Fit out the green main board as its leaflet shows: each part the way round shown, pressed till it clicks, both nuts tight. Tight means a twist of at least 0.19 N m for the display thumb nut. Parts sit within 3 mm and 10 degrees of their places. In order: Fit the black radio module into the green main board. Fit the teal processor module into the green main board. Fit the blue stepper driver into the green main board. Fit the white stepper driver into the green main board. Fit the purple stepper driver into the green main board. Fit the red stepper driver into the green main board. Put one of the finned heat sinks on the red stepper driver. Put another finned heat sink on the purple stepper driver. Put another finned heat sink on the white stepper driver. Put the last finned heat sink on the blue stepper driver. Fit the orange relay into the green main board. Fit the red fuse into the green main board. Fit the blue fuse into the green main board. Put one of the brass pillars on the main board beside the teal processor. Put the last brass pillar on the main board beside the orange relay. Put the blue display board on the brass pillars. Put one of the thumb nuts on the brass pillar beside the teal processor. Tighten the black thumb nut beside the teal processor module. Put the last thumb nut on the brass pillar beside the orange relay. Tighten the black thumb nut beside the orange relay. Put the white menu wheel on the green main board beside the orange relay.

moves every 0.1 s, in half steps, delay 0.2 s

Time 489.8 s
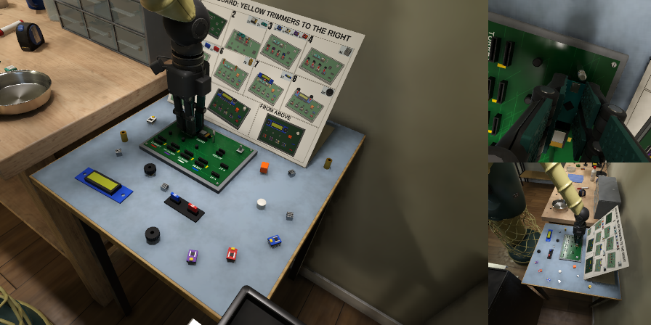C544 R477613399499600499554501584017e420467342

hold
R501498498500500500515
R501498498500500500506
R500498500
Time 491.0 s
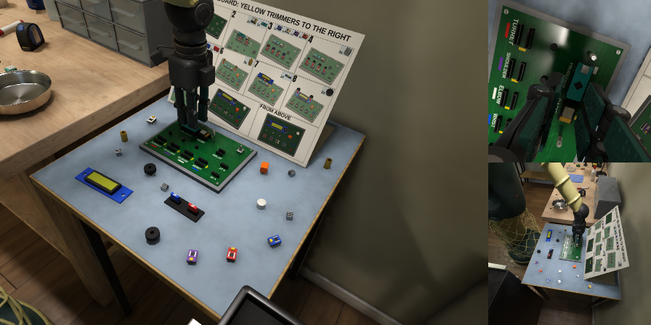C544 R480604394499600499548501588024e420460336

R570500394500458500500
R569500393497458501504
R569500393497458501500e569496404
R569500392500460500500
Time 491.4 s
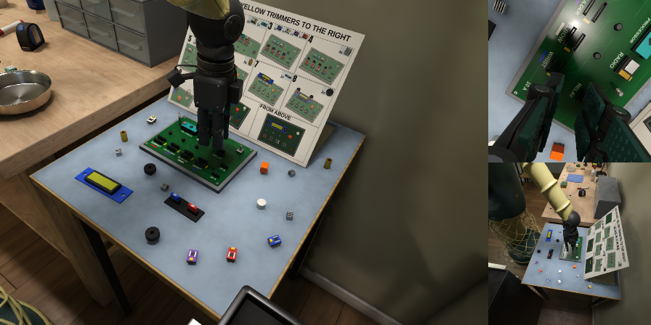C544 R494602373499600500521500598024e434456318

R571500392500460500500
R570500394500458500500
R570502396498458499500
R561518406498464499500
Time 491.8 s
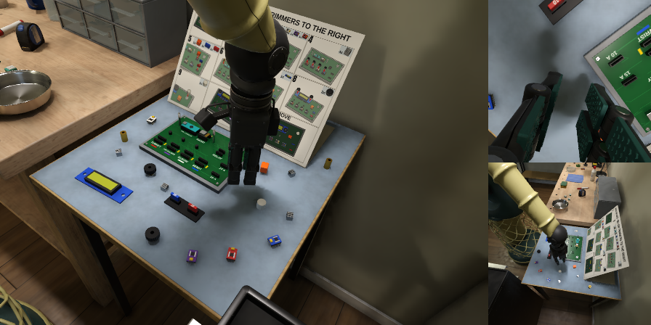C544 R509602349499600500490500600028e448456296

R548542425498472499500
R531552453500482500500
R515540479501492498500
R504522495
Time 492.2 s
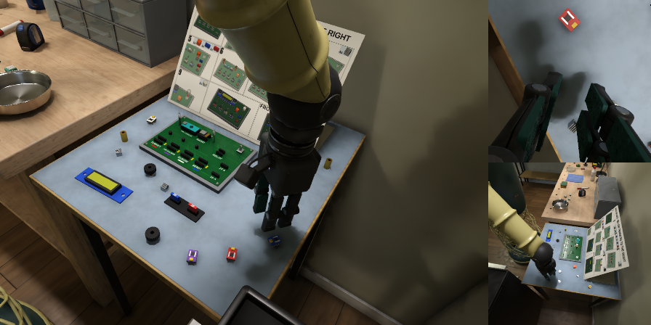C544 R521605331499600500466500594028e459460279

hold
R497500501498500499500
hold
hold
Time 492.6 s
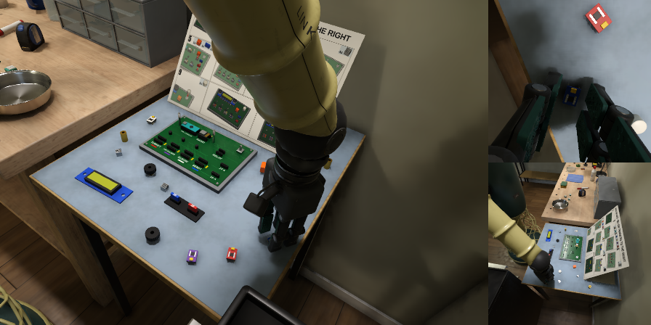C544 R524612327500600500460500592028e463464278

R499502502
R499506504500498500500
R499514502
R500520500
